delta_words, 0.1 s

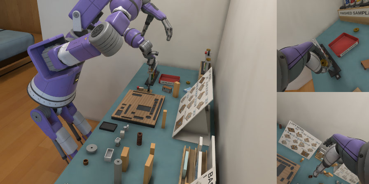R 90 248 997, 0 100 0, 96 0 -27, 96, tips 15 -12 123, 21 106 124, 4 106 125, -13 107 122. L 126 628 1537, 0 100 0, -38 0 -93, 29, tips 15 -25 125, 23 -68 125, 6 -68 126, -10 -40 66. Base. Camera 1552, 3 47 88, 100 -6 0

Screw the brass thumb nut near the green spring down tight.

R right 0 L away 1 cw 5 tipleft 1 close 17t501487496i500504499m500505498r500500498 B500500500
